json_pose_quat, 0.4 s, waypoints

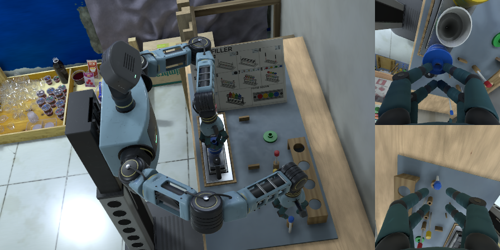R 551 -299 175, 0 0 -100, -97 -25 0, 30, tips 18 -23 131, 19 23 131, -19 24 131, -19 -24 131. L 333 0 200, 7 -16 -98, 93 37 1, 16, tips 18 16 130, 19 -16 130, -19 -6 128, -19 6 128. Base. Camera 334 -988 1601, -6 62 -79, 99 -8 -14
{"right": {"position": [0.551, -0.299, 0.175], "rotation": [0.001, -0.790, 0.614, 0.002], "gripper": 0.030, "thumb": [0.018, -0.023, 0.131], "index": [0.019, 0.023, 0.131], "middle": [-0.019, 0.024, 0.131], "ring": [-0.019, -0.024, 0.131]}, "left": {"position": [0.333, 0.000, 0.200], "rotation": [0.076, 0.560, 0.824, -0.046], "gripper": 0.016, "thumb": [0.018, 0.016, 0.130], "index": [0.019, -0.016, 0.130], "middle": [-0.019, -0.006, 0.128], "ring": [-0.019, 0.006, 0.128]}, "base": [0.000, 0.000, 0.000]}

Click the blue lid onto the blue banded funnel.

{"right": {"position": [0.551, -0.298, 0.175], "rotation": [0.000, -0.790, 0.614, 0.002], "thumb": [0.018, -0.022, 0.131], "middle": [-0.019, 0.023, 0.131]}, "left": {"position": [0.333, 0.000, 0.199], "rotation": [0.079, 0.561, 0.822, -0.051], "gripper": 0.027, "thumb": [0.018, 0.022, 0.131], "index": [0.019, -0.022, 0.130], "middle": [-0.019, -0.011, 0.128], "ring": [-0.019, 0.011, 0.128]}}
